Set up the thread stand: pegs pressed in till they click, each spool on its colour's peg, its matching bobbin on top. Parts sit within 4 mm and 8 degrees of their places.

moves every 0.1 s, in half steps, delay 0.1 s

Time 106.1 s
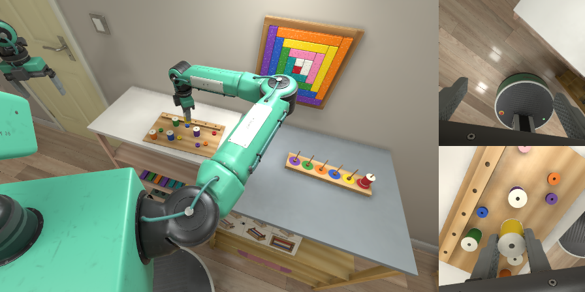C550 R475653418500600500540500408031e548586366 L347615404500600500599500517110e296572327

R598460462
R604478458
R607488458500500500500
R606494459
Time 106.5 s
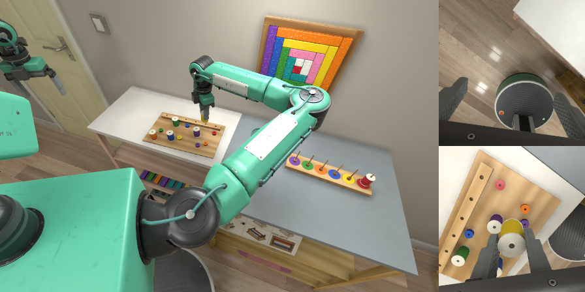C550 R496645410500600500540500408031e564586352 L348615404500600500599500517110e296572327

R604496458e558512423
R604498458
R604496458
R604496458
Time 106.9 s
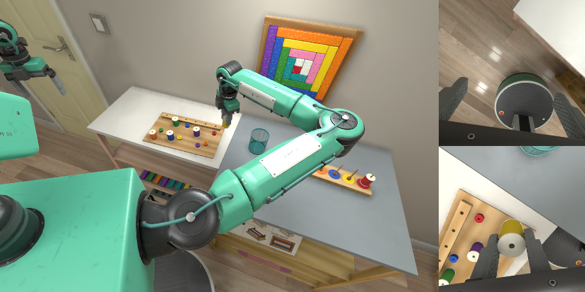C550 R519645401499600500540500408031e579589333 L348615404500600500599500517110e296573327

R605496457
R604496458
R604494458
R604494458
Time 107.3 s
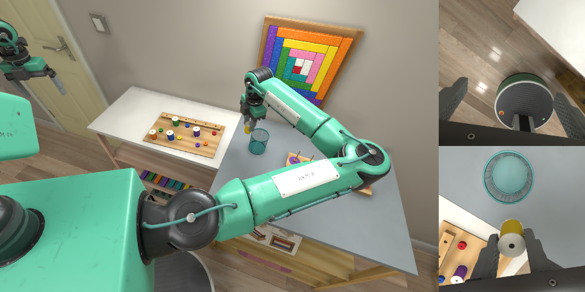C550 R541645392499600500540500408031e587596314 L348615404500600500599500517110e296573327

R604496458501500498500
R604496458
R604494458
R605496457e503528442
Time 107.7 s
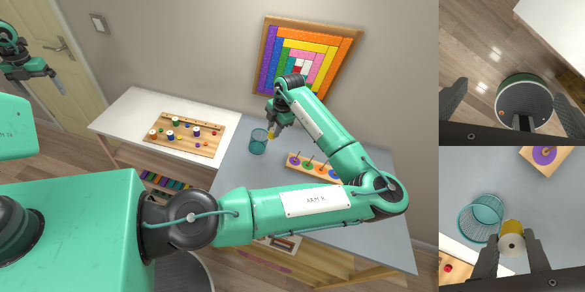C550 R564644383499600500540500408031e591602297 L348615404500600500599500517110e296573327

R604496458
R603496460
R604496458499500497500
R604494458
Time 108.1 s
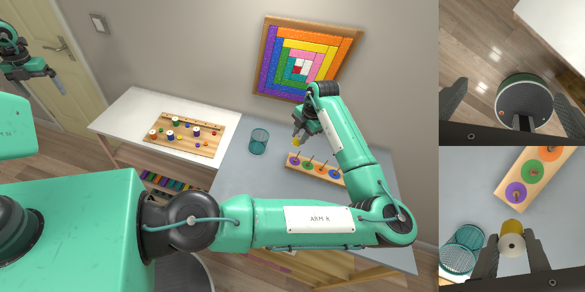C550 R587644374499600500540500408031e592607284 L348615404500600500599500517110e296572327

R604494458e498512471
R605496457e498516480
R604494458
R604494458
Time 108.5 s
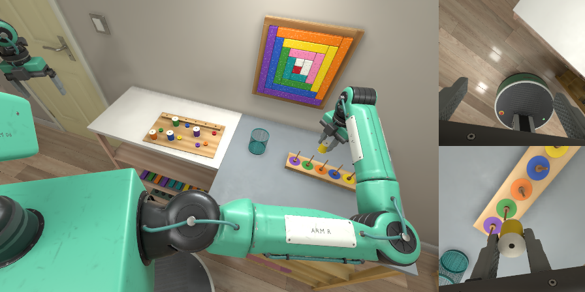C550 R612643364499600500540500408031e591611276 L348615404500600500599500517110e296572327

R604494458
R602494459e501496505
R598494462e500500512
R581496468
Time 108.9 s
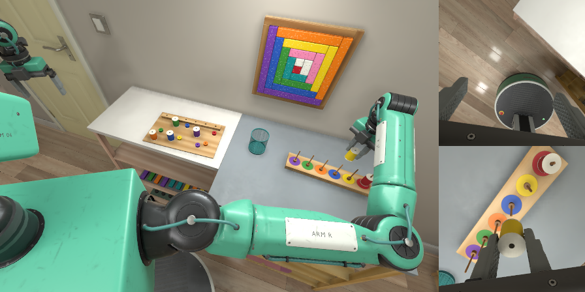C550 R632643356499600500540501408031e591610276 L348615404500600500599500517110e296573327

R557496477499500497500
R530496487
hold
hold
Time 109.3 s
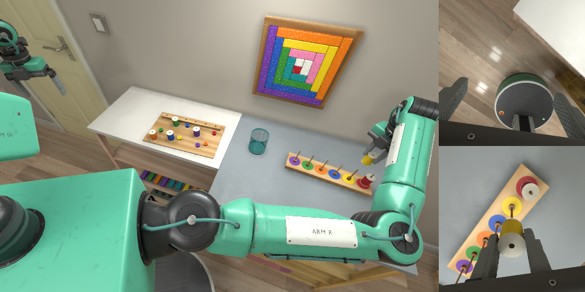C550 R643643352499600500540500408031e591609278 L348615404500600500599500517110e296573327

hold
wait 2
R497496498
hold
R497496498
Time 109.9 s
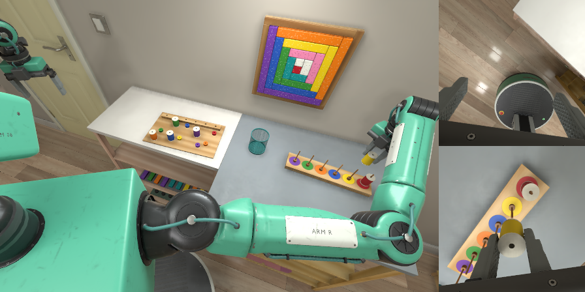C550 R642643352500600500540500408031e591609278 L348615404500600500599500517110e296573327

hold
hold
R498520496
R498542496
R498550496
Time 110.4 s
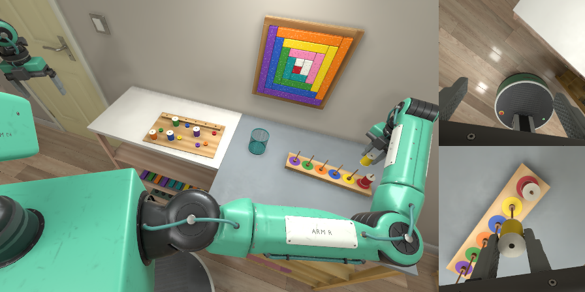C550 R642647352500600499540500408031e591609276 L348615404500600500599500517110e296573327

R498544499e497510494
R498532499
R497522498
R498524496
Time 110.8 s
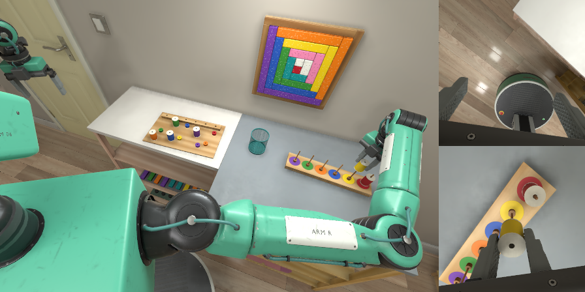C550 R642656352500600500540500408031e591611275 L348615404500600500599500517110e296572327

R499534497
R499550497
R499560497e498508499
R499548497e499510502
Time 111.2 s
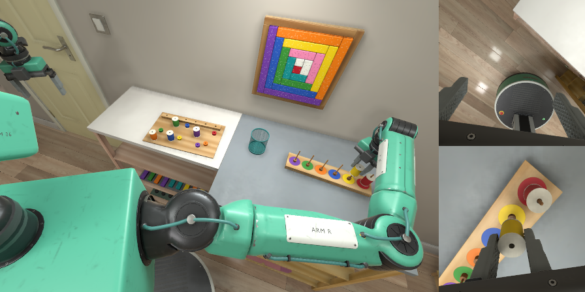C550 R642666352500600499540500408031e591611275 L348615404500600500599500517110e296572327

R498528499
R497512498
R497506498501500498517
hold
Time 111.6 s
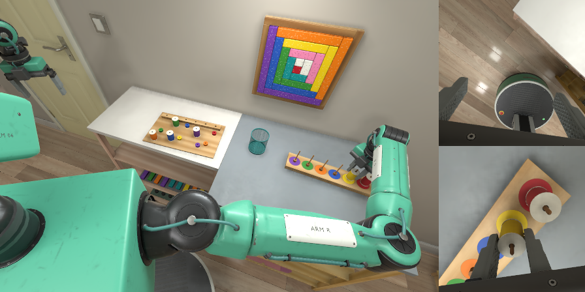C550 R642671352500600500540500408031e591612275 L348615404500600500599500517110e296573327

R499498497
hold
hold
hold
R497466498
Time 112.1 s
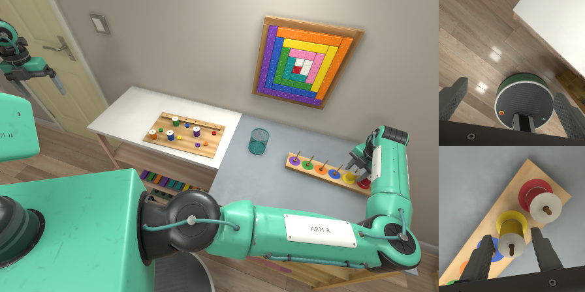C550 R642671352500600500540500408048e591612274 L348615404500600500599500517110e296573327

R491434499
R468420507e500500500
R441424515500500500503
R413450524
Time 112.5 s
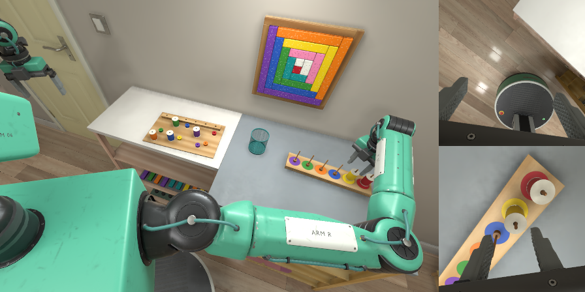C550 R638658353500600500540500408050e591612274 L348615404500600500599500517110e296573327

R396480528
R390496531e499504497
R387498532501500503500e500506504
R387498532e501502514
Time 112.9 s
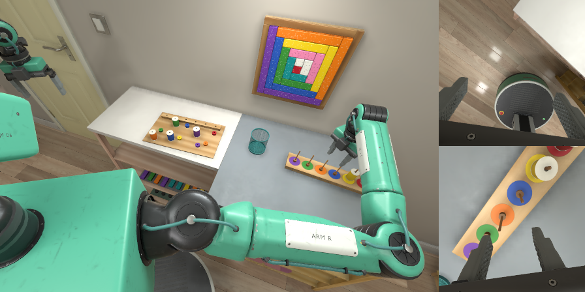C550 R616654360501600500540499408051e591612272 L348615404500600500599500517110e296573327

R388498530e502496520
R386500529e503492523
R385500531e503492534
R387498532
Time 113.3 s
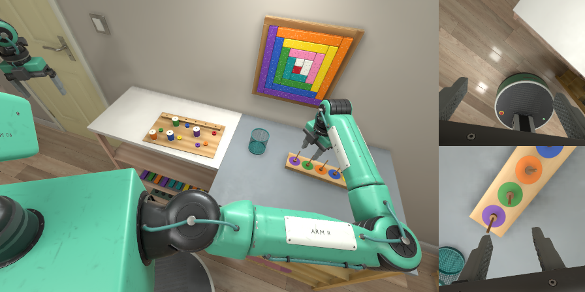C550 R593654367501600500540500408051e591612275 L348615404500600500599500517110e296573327

R387498532
R388500530
R388498530
R389498529501502503500
